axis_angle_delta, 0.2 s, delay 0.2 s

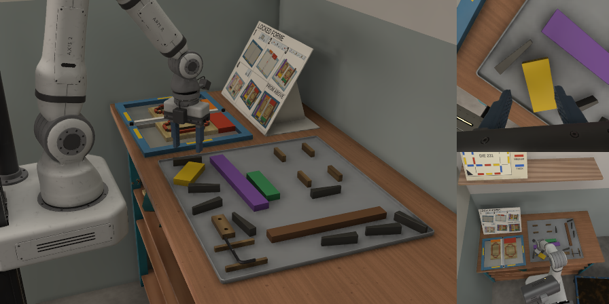R 370 48 89, -1 1 -100, 66 -75 -1, 58. Base. Camera -35 -1199 692, 35 83 -43, 92 -39 -1

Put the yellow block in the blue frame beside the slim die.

position: -0.6 -2.0 -1.5; rotation: -0.03 -0.04 1.00 7.0
